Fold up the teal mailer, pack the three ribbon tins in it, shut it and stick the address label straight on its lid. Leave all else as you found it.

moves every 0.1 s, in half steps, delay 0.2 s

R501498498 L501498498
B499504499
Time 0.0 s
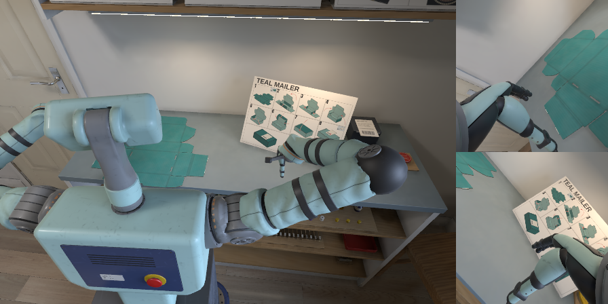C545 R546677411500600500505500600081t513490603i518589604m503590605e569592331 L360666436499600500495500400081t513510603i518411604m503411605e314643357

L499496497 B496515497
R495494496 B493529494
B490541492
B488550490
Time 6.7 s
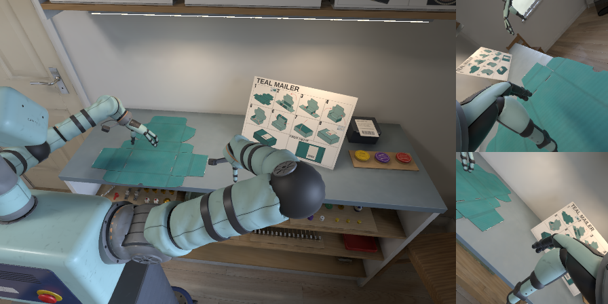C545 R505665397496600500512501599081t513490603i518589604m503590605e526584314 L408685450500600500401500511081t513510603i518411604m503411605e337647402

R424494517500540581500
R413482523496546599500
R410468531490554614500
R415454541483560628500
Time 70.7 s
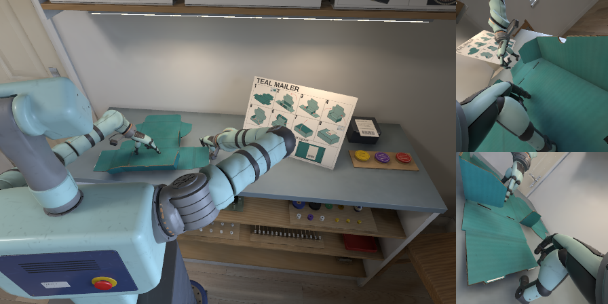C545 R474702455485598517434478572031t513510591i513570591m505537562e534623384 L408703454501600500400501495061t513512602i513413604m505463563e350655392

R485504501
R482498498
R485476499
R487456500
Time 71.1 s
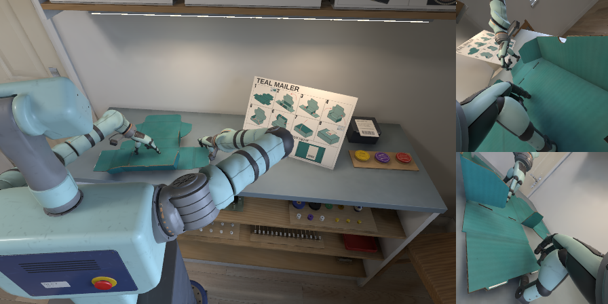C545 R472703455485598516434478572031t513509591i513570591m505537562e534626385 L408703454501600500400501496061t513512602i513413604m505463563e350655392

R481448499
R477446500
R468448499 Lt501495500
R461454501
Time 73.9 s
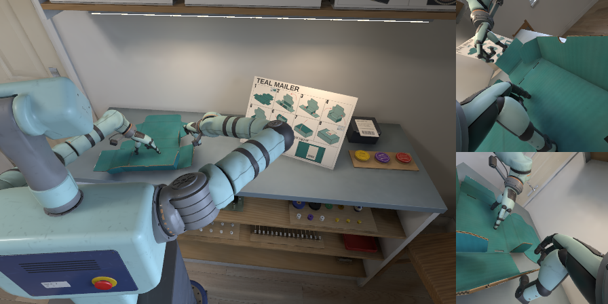C545 R459683454485597517434478572031t513510591i513570591m505537562e533620386 L408702454501600500400501496061t513511602i513413604m505463563e350655392

hold
Lt502494501
hold
hold
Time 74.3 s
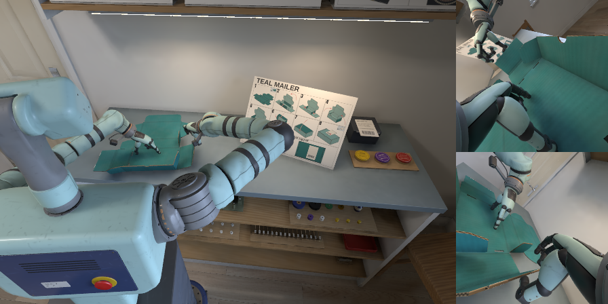C545 R459683454485597517434478572031t513509591i513570591m505537562e533620386 L408702454500600500400500496061t513511602i513413604m505463563e350655392

hold
hold
hold
hold
Rt501500499
hold
Lt502495501
hold
Rt501500500
hold
hold
Lt502495500
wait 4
Lt503494502
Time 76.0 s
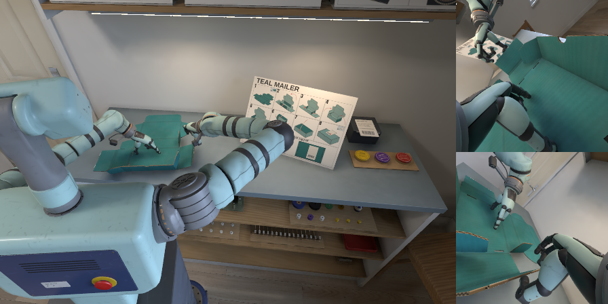C545 R459683454485597517434478572031t513510591i513570591m505537562e533620386 L408703454501600500400501496061t513512601i513413604m505463563e350655392

Rt501499500 Lt503493502
hold
Lt503492502
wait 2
Rt502500499 Lt503492502
hold
Rt502501499
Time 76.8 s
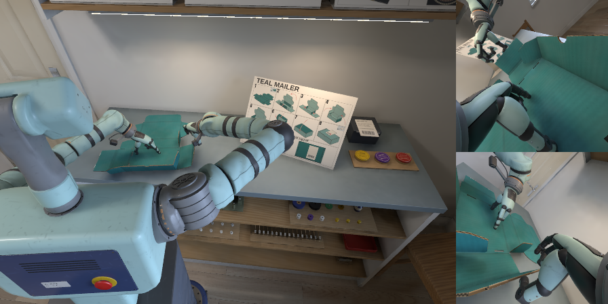C545 R459683454485597517434478572032t513509591i513570591m505537562e533620386 L408702454501600500400501496061t513511602i513413604m505463563e350655392

hold
hold
hold
Rt500499500
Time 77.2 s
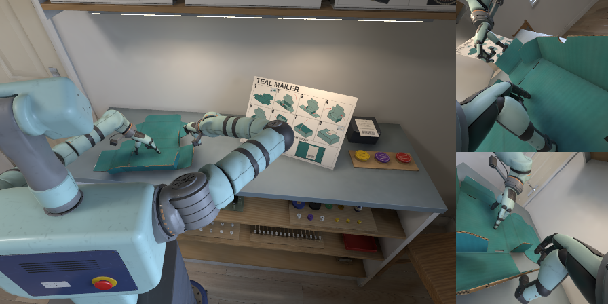C545 R459683454485597517434478572031t514510591i513570591m505537562e533620386 L408702454501600500400501496061t513511602i513413604m505463563e350655392

hold
hold
Rt500499500
Lt503493501
hold
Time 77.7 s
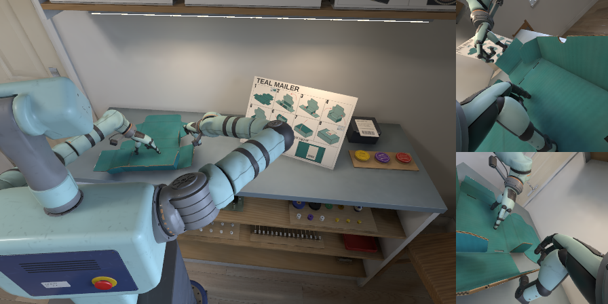C545 R459683454485597517434478572031t513509591i513570591m505537562e533620386 L408702454501600500400501496061t513511602i513413604m505463563e350655392

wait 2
Rt500501499
Lt502494501
hold
Li500513503
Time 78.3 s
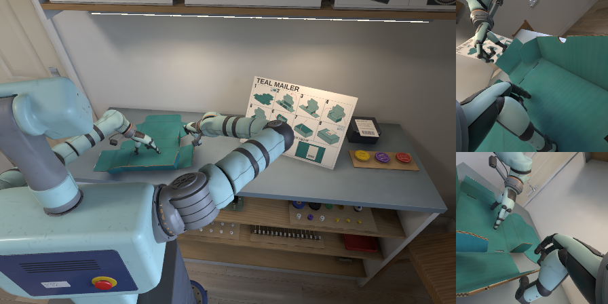C545 R459683454485597517434478572031t513510591i513570591m505537562e533620386 L408702454500600500400500496061t513511602i513413604m505463563e350655392

hold
Lt503494501
hold
hold
Rt501499500
hold
Lt503495501
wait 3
Li501513502
hold
hold
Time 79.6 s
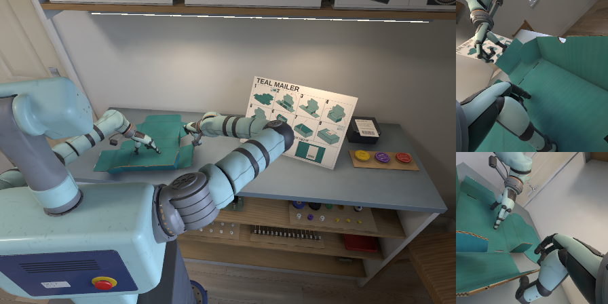C545 R459683454485597517434478572032t513509591i513570591m505537562e533620386 L408702454500600500400500496061t513511602i513413605m505463563e350655392

R484492498500498500500
R463482497499492502500
R450480497499488502500t501500500 Li501513503
R448484496500488500500
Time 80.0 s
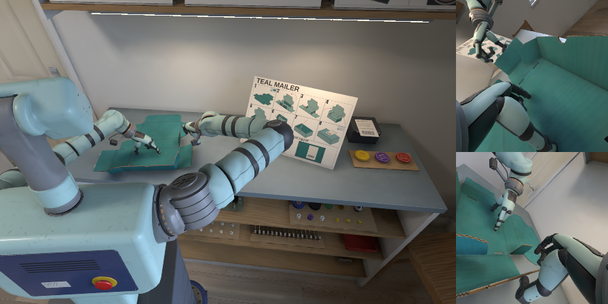C545 R455682454484597516432477570032t513509591i513570591m505537562e531619387 L408702454501600500400501496061t513511602i513413604m505463563e350655392

R450490497500486500500
R453496495500482500500 Lt503495500
R465508496499482497500
R482522498498482495500
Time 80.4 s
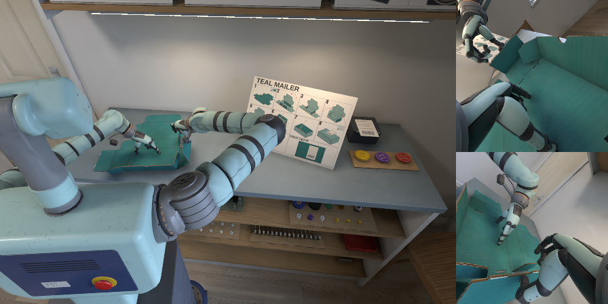C545 R445680453482597514424477561032t513509591i513570591m505537562e526618392 L408702454501600500400501496061t513511602i513413604m505463563e350655392

R492534497497482497500t501501500
R497538497498480499500
R496540494500478500500 Lt504494502
R491540495500476500500
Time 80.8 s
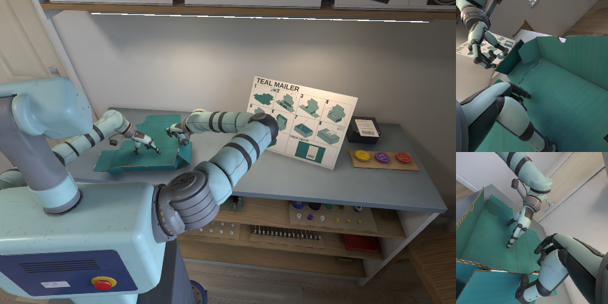C545 R443686452483598510416480550031t513510591i513570591m505537562e523622394 L408703454501600500400501496061t513511601i513413604m505463563e350655392

R483542494500476500500 Lt504493502
R477542494500478500500
R481530495500484500500
Rt500499499
